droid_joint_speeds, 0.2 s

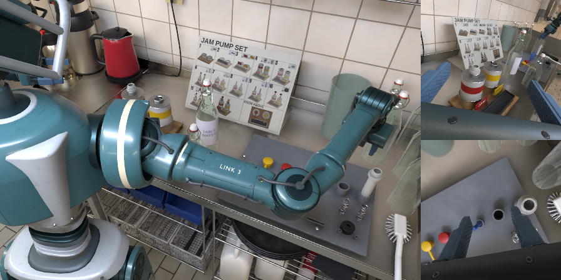R joints 121 109 -102 72 -104 81 -2, 265 -771 210, 32 -23 -92, -59 -81 -1, 55. L joints 67 66 -76 98 -12 45 -94, 498 168 273, 24 -97 -10, -97 -24 -1, 110. Torso joints 508. Base. Camera -400 -401 819, 73 6 -68, 7 -100 0

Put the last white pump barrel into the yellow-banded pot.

[0.14, -0.09, -0.08, -0.79, 0.03, -0.17, -0.55, 0.50, 0.00, 0.00, 0.00, -0.01, 0.00, 0.01, 0.00, 0.00, -0.003, 0.000, 0.000, 0.00]
